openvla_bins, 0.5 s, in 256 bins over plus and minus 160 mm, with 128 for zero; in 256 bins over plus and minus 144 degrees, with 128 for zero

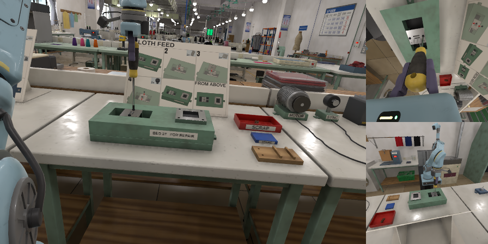R -144 -197 664, -7 93 37, -5 -37 93, 31. Base. Camera 298, 8 -93 -36

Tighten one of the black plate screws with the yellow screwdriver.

126 111 119 129 115 123 0 128 128 128
